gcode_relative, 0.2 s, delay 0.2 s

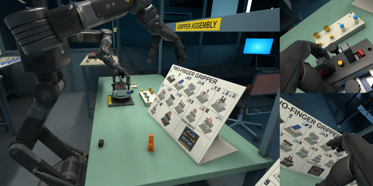R 511 -419 329, 0 0 -100, 100 0 0, 96, tips 15 -12 123, 21 106 124, 4 106 125, -13 107 122, -28 104 102. L 381 36 111, -1 -12 -99, -100 1 1, 59, tips 15 -10 125, 24 -83 126, 7 -83 125, -10 -42 57, -22 -41 51. Base. Camera 296 -995 429, 19 92 -35, 98 -20 0

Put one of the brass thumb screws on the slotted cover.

T2 G91 G1 X-0.7 Y0.5 Z2.9 A0.0 B0.0 C0.0 S66.0
T2 M100 (ring) 0.1 -1.4 2.9
T2 M100 (little) -0.4 0.8 3.1
